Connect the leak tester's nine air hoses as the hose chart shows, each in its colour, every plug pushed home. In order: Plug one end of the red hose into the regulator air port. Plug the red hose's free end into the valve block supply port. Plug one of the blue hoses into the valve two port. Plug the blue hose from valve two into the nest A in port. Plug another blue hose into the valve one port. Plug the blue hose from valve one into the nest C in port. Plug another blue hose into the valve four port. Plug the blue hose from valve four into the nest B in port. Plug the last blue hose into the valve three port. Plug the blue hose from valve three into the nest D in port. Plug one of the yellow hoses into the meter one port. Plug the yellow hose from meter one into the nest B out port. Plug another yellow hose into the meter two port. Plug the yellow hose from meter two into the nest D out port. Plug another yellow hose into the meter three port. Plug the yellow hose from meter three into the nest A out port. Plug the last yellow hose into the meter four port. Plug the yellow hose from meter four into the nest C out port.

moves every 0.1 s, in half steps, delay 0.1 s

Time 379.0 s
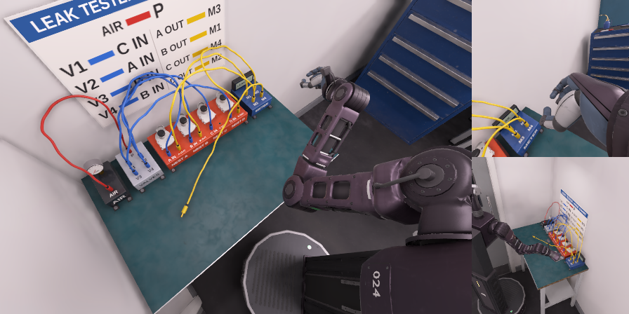C564 R557621382437562548559498580010t514523591i514556592m505536562r491533555l482533550e555640293

R497494488e663490516
R495500494498498501500e565490508
hold
hold
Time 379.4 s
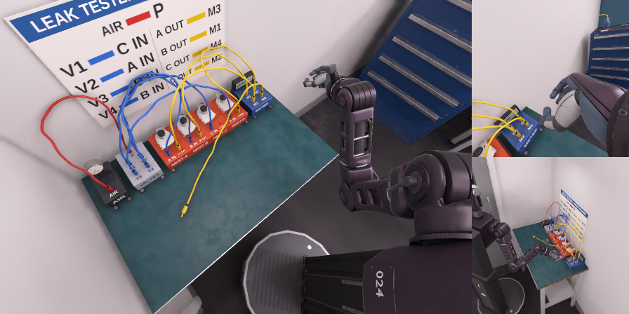C564 R558619380436561547559500581010t514523591i514556592m505536562r491533555l482533550e589641295

hold
hold
hold
R500500500
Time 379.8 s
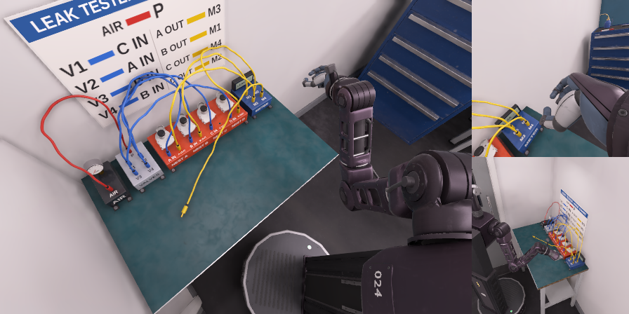C564 R557619380436561546559500581010t514523591i514556592m505536562r491533555l482533550e589641295

hold
hold
hold
R495500498500498500500
R481502498500494500500
